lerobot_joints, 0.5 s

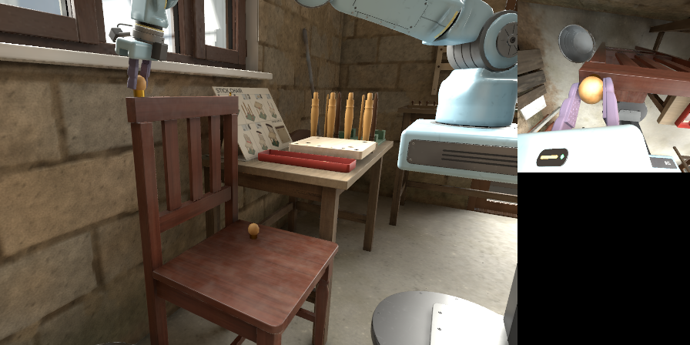R joints -40 69 -34 36 7 79 161, 718 376 907, 25 4 -97, 31 -95 4, 32. Torso joints 484. Camera 115 873 892, 49 -83 -25, -86 -51 1
{"j1.pos": -40.0, "j2.pos": 68.9, "j3.pos": -34.0, "j4.pos": 35.7, "j5.pos": 6.5, "j6.pos": 78.7, "j7.pos": 160.8, "grip.pos": 44, "t1.pos": 484.1}

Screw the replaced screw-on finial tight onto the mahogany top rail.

{"j1.pos": -39.7, "j2.pos": 69.1, "j3.pos": -33.7, "j4.pos": 35.4, "j5.pos": 6.7, "j6.pos": 78.8, "j7.pos": 160.6, "grip.pos": 60, "t1.pos": 483.9}
